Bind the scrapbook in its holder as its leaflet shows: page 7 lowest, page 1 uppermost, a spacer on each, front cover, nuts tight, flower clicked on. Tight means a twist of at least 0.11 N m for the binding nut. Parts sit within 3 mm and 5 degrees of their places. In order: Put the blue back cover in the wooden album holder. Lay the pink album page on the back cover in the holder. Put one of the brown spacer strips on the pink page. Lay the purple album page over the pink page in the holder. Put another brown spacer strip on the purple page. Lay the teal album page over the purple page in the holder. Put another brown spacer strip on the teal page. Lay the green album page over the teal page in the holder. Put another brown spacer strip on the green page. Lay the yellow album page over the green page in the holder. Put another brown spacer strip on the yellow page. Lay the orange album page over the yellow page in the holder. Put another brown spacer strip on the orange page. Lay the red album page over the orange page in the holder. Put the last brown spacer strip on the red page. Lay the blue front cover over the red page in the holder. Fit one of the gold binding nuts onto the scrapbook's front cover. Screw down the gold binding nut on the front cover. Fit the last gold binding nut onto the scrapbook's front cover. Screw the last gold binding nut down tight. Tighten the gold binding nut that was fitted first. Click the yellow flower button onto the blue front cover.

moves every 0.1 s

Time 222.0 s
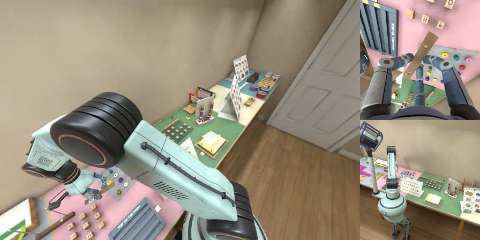C542 R412646301522598497450514585023t500476647i512508647m482510646e468535290

R531494556499512500500
R531496556500513501500
R532498556500513501500
R532499555500513502500
R533500554500513503500
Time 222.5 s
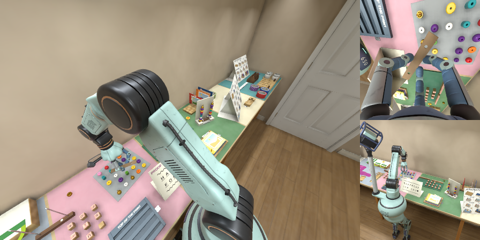C542 R429644331517598490471515595023t500476647i512508647m482510646e479531305

R534501553501513503500
R537502552502514503500
R539503551502514503500
R540503549502513503500
R542504547503513503500
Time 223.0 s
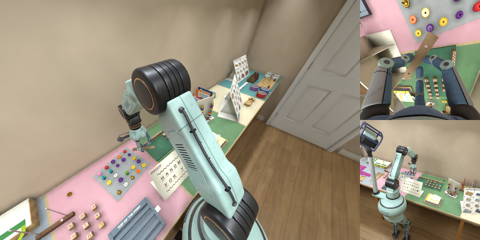C542 R446645356509599488493513599023t500476647i512508647m482510646e490529317

R545504544504513503500
R548504542504514503500
R549505538504514503500
R552505535504513502500
R555505532504513501500
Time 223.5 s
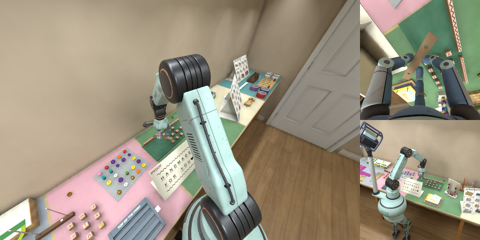C542 R474648381499600493520507598023t500476647i512508647m482510646e503529326

R556506527504513501500t500504498m501500499
R558506523504513501500
R560506518504513500500
R561507513503512499500
R562508505503512499500
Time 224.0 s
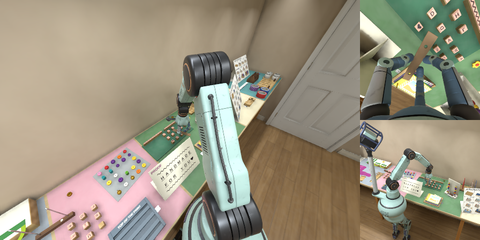C542 R506651393497600500543502590023t500476647i512508647m482510645e517528331

R562508499502512498500
R561508491501512498500
R560509484500512498500
R554509476499511498500m499499501
R548511471498510498500
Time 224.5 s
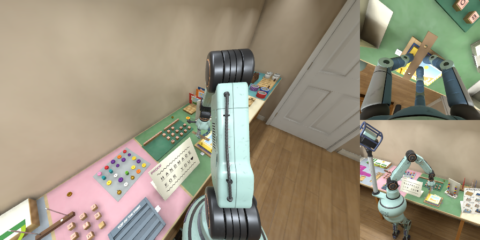C542 R535655388498600502560500580023t500476647i512508647m482510645e531527331

R534515474498508498500
R521518480499505498500
R509517490499502499500i498496499m501499499
R503513497
hold
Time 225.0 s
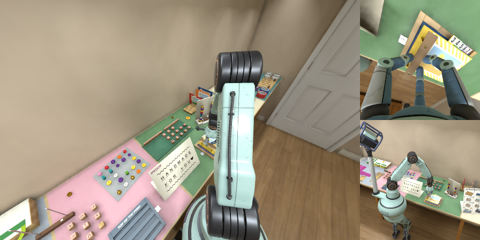C542 R549664378500600499568500573023t500476647i512508648m482510646e536528333

R500502500500500499500
hold
hold
R497501499500501500500
R495502498
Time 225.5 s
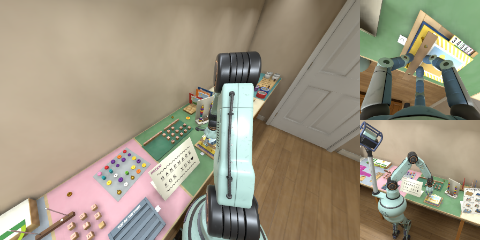C542 R548665378501600499569500573023t500476647i512508648m482510646e535529333

R495503497500502500500
R495503498500502500500
R497504499
R499505500
R500505500
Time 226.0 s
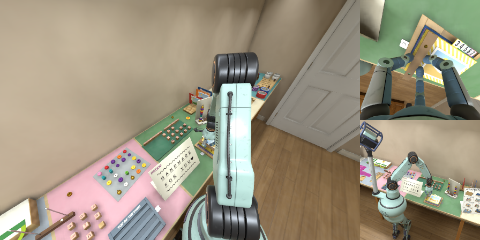C542 R546667377501600499570500571023t500476647i512508648m482510646e535529334

R500505500
R500504500
R500502500
R500501500
hold
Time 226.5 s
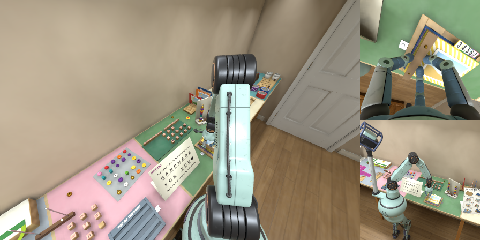C542 R546668377501600499570500571023t500476647i512508648m482510646e535530335

hold
hold
R500500500500500501500
R500500500501500501500
R501501500502500501500
R501502500502500502500
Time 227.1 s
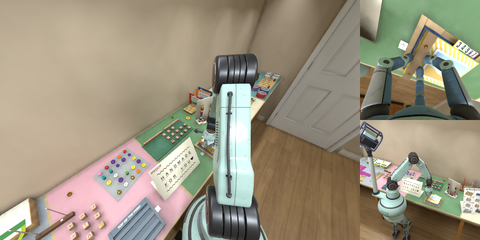C542 R546669377499600501570500571023t500476647i512508648m482510646e535530335

R500503499
R500504500
R500505500
R500504500
hold
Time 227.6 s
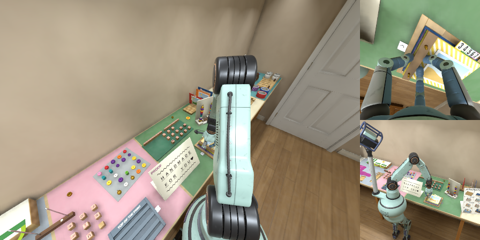C542 R546671377498600502570500571023t500476647i512508648m482510646e536531336

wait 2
Rt500502499i499498499
Rt500501500i499500500m501500500
Rt500498500i502501500m498501500
Rt500496500i504502500m496502500
Rt500495500i505502500m495503500
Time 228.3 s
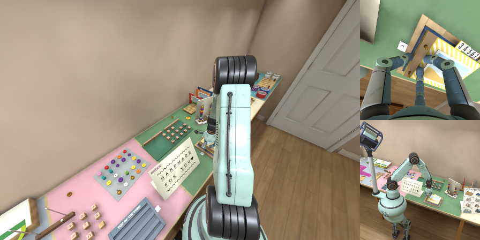C542 R546671377498600502570500571029t500473647i514510648m480511646e536531337

Rt500497500i506503500m498501501
Rt500501500i508504500m499501501
R500501500i506502499
Rm499501500
R500500500t500501500
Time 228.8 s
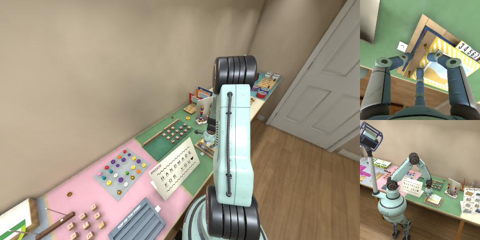C542 R546671377498600502570500571036t500473647i522513647m478513646e536532337

R500497500
R499494499
R499486501
R498476506501500501500
R496468516503500502500
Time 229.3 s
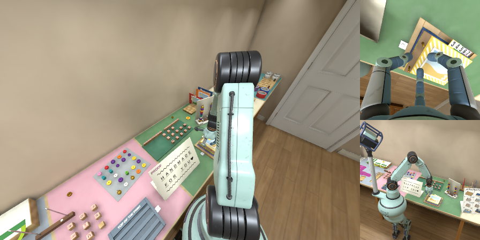C542 R546663379497600503570500571037t500474647i523513647m477513646e535528333

R493465528504500502500
R490464538505500503500
R487465543505500504500
R485464546506499505500
R483464547506499505500
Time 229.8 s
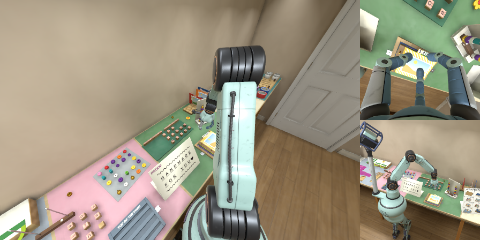C542 R539644401491599512570498572037t500474647i523513647m477513646e533525328

R482464546506499506500
R480464546506498506500
R480466545505497506500
R480468546505498507500
R481470549506498508500
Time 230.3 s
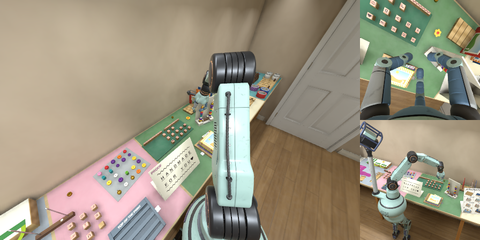C542 R528625426479596521568499574037t500474647i523513647m477513646e532529333

R483473550506498509500
R487476551507499509500
R492478551508500509500
R497483544508501508500
R500488531506501507500
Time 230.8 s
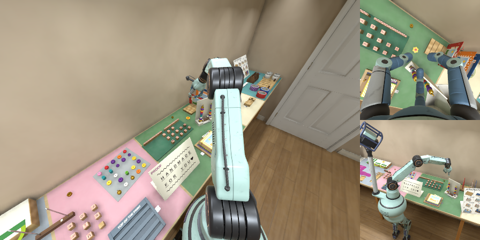C542 R522613452465589531567500574037t500474647i523513647m477513646e535542346

R501493518504501504500
hold
hold
hold
hold
hold
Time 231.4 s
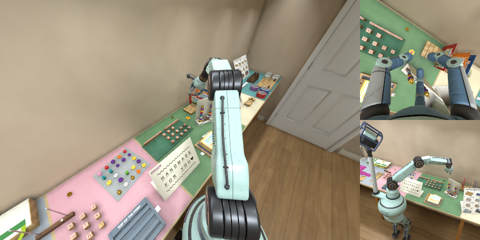C542 R522612455464587533567500574037t500474647i523513647m477513646e536545348

hold
B500498500
B500494500
B500490500
B500486500
B500482500
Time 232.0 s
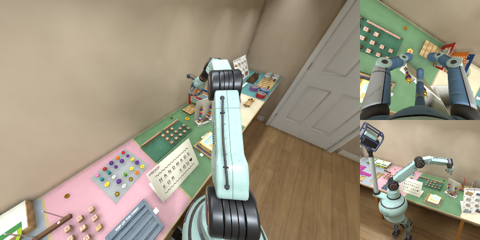C542 R522612455464587534568500574037t500474647i523513647m477513646e536545348

B500478500
B500475501
B500472501
B499470500
B499467500
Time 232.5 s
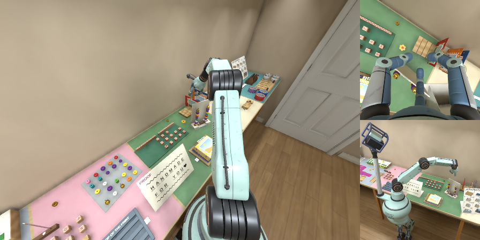C542 R522612455464587534568500574037t500474647i523513647m477513646e536545348

B500465500
B500463501
B500463501
B500462501
B500461500
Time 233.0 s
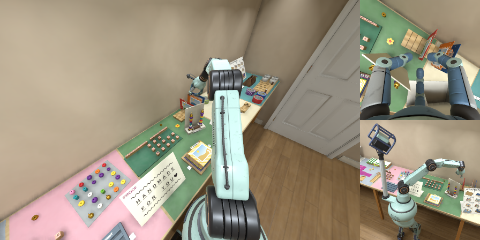C542 R522612455464587533568500574037t500474647i523513647m477513646e536545348

B499462500
B499463500
B500463501
B500464501
B500467500
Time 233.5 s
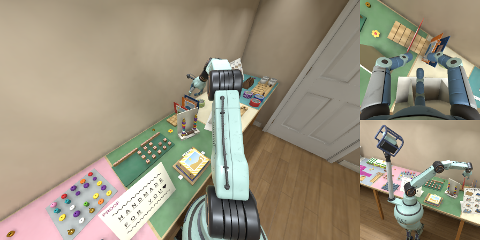C542 R522612455464587534568500574037t500474647i523513647m477513646e536545348

B500469500
B500472500
B499475501
B499479500
B500483500
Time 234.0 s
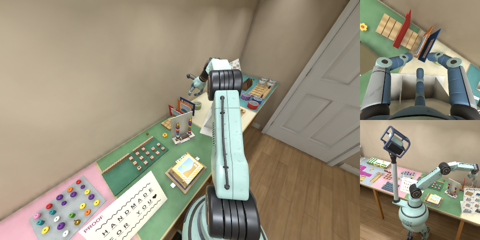C542 R522612455463587533568500574037t500474647i523513647m477513646e536545348

B500486500
B500489500
B500493500
hold
hold
